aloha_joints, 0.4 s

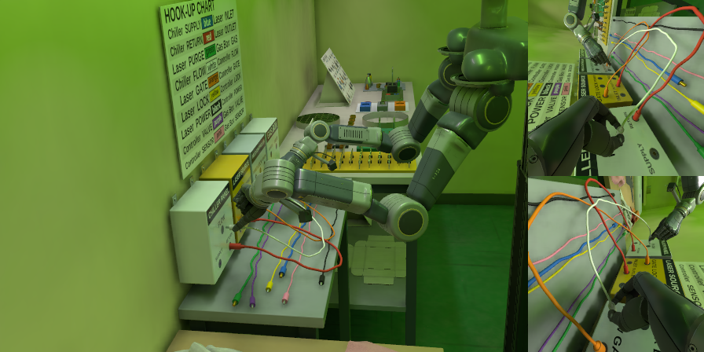R joints 21 38 -46 75 52 -53 -88, 631 -44 93, 69 1 -72, -1 100 0, 2, tips 13 35 124, 16 58 126, 7 45 63, -10 43 56, -22 42 51. L joints 33 46 -9 66 58 -88 -119, 632 315 161, 68 0 -73, 0 100 0, 2, tips 14 -34 124, 16 -58 125, 6 -45 63, -10 -43 56, -22 -42 51. Torso joints 647. Base. Camera 266 1499 730, 23 -91 -34, -97 -21 -8
[0.571, 0.805, -0.165, 1.156, 1.005, -1.544, -2.073, 0.02, 0.014, -0.034, 0.124, 0.016, -0.058, 0.125, 0.006, -0.045, 0.063, -0.010, -0.043, 0.056, -0.022, -0.042, 0.051, 0.371, 0.665, -0.803, 1.314, 0.902, -0.919, -1.534, 0.02, 0.013, 0.035, 0.124, 0.016, 0.058, 0.126, 0.007, 0.045, 0.063, -0.010, 0.043, 0.056, -0.022, 0.042, 0.051, 0.647, 0.000, 0.000, 0.000]

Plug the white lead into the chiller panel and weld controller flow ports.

[0.566, 0.796, -0.165, 1.142, 1.001, -1.515, -2.090, 0.00, 0.016, -0.046, 0.120, 0.018, -0.047, 0.121, 0.006, -0.045, 0.063, -0.010, -0.043, 0.056, -0.021, -0.042, 0.051, 0.365, 0.660, -0.801, 1.286, 0.912, -0.889, -1.566, 0.00, 0.015, 0.047, 0.120, 0.018, 0.047, 0.122, 0.007, 0.045, 0.063, -0.011, 0.043, 0.056, -0.021, 0.041, 0.051, 0.647, 0.000, 0.000, 0.000]
